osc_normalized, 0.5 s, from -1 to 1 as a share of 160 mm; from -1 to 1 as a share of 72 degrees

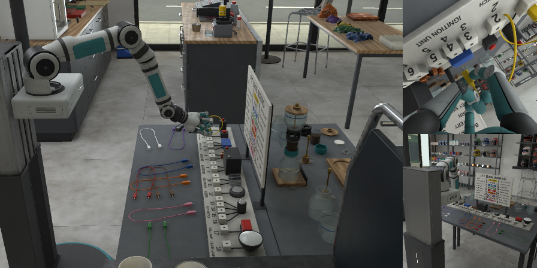R 735 294 98, 82 20 -54, 53 12 84, 38, tips 0 28 99, 11 -4 142, 16 21 108, -16 21 108, -13 -2 144. Base. Camera 561 -1636 1022, 6 90 -44, 100 -6 2

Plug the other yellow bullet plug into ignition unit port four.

[0.007, 0.010, -0.104, 0.035, -0.012, -0.137, 0.51, 0.000, 0.000, 0.000, 0.000, 0.000, 0.000, 0.000, 0.000, 0.000, 0.000, 0.000, 0.000, 0.000, 0.000, 0.000, 0.000, 0.000, 0.000]
